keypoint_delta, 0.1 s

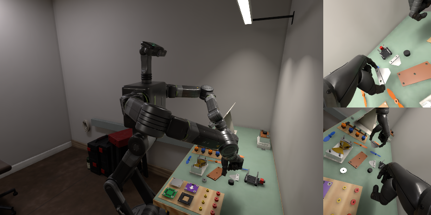R 299 491 690, 0 100 0, 67 0 74, 11, tips 18 29 106, 17 65 108, 6 44 74, -10 40 66, -21 39 59. L 395 508 917, 0 100 0, -78 0 62, 37, tips 15 -12 125, 15 -83 126, 6 -44 67, -10 -41 59, -22 -41 54. Base. Camera 1463, 0 25 97, 100 0 0

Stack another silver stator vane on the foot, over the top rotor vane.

R500500500497500497504500504t500500500i500500500m500500500r500500500l500500500 L424494514510499491487499508t500494500i500505500m500500500r500500500l501501501 B500500500
